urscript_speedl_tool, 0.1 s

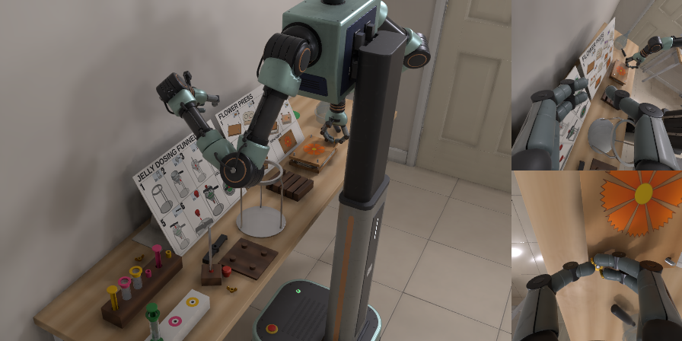R 327 1178 1962, 0 100 0, -88 1 48, 4, tips 0 -11 129, 12 5 129, -12 15 131. L -148 841 1627, 35 59 73, 93 -34 -17, 25, tips 0 22 145, 12 -20 146, -12 -21 146. Base. Camera 1229, 0 56 83, 100 -1 0

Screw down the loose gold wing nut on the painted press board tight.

speedl(in_tool([0.000, 0.000, 0.000, 0.01, 0.02, 2.14]), a=5) # right
rq_move(255) # right
set_thumb([0.000, 0.000, 0.000]) # right
set_index([0.000, 0.000, 0.000]) # right
set_middle([0.000, 0.000, 0.000]) # right
speedl(in_tool([0.000, 0.000, 0.000, 0.00, 0.00, 0.00]), a=5) # left
rq_move(203) # left
set_thumb([0.000, 0.000, 0.000]) # left
set_index([0.000, 0.000, 0.000]) # left
set_middle([0.000, 0.000, 0.000]) # left
set_base([0.000, 0.000, 0.00])
